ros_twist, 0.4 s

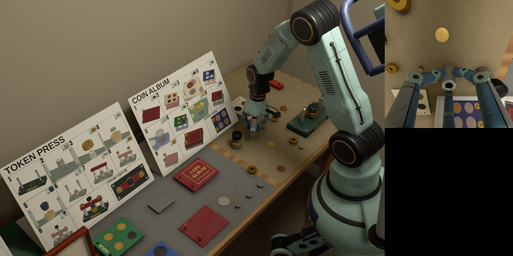R 247 -282 41, 0 0 -100, 92 39 0, 19, tips 0 -17 146, 15 8 146, -16 9 145. Base. Camera 343 1015 1132, 8 -76 -65, -99 -10 0

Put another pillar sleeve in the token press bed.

twist: {linear: {x: -0.006, y: -0.002, z: 0.046}, angular: {x: 0.00, y: 0.00, z: 0.00}}
gripper: {position: 0.003}
thumb: {thumb_x: 0.000, thumb_y: 0.000, thumb_z: 0.000}
index: {index_x: 0.000, index_y: 0.000, index_z: 0.000}
middle: {middle_x: 0.000, middle_y: 0.000, middle_z: 0.000}
cmd_vel: {linear: {x: 0.000, y: 0.000}, angular: {z: 0.000}}
